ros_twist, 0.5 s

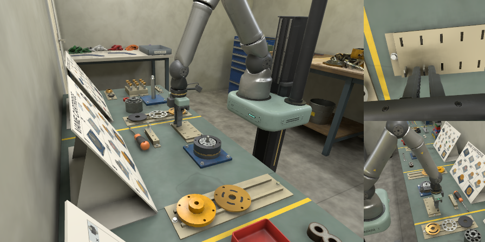R 440 1 34, 0 0 -100, 2 100 0, 13. Base. Camera 816 794 447, -40 -81 -42, -90 44 2

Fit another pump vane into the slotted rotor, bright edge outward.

twist: {linear: {x: 0.000, y: 0.000, z: 0.002}, angular: {x: 0.00, y: 0.00, z: 0.00}}
gripper: {position: 0.000}
cmd_vel: {linear: {x: 0.000, y: 0.000}, angular: {z: 0.000}}
